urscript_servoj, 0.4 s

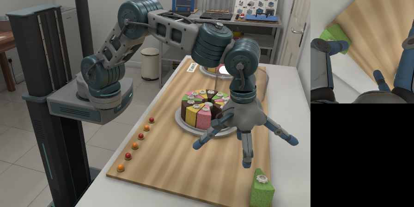R joints 44 -23 36 72 -19 65 -105, 660 -236 120, 16 9 -98, -20 98 6, 88, tips 0 -53 157, 124 0 138, 0 53 157, -124 0 139. Torso joints 586. Base. Camera 622 -848 574, -29 82 -49, 94 33 0
servoj([0.7713, -0.4045, 0.6278, 1.2520, -0.3264, 1.1267, -1.8314])
rq_move(116)
set_thumb([0.000, -0.053, 0.157])
set_index([0.124, 0.000, 0.138])
set_middle([0.000, 0.053, 0.157])
set_ring([-0.124, 0.000, 0.139])
set_torso([0.586])
set_base([0.000, 0.000, 0.0000])

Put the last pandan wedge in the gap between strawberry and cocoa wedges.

servoj([0.6946, -0.2215, 0.8611, 0.8638, -0.4185, 1.2298, -1.8644])
rq_move(115)
set_index([0.125, 0.000, 0.137])
set_middle([0.000, 0.053, 0.158])
set_ring([-0.124, 0.000, 0.138])
set_base([0.000, 0.000, 0.0002])
